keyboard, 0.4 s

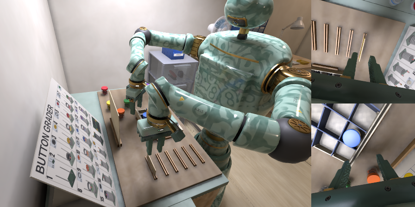R -52 462 647, 0 100 -1, -38 0 -93, 58. L 33 422 368, 0 100 0, -92 0 -39, 26. Base. Camera 552, 5 55 83, 100 -9 0

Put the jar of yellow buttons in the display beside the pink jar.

R> a70 w59
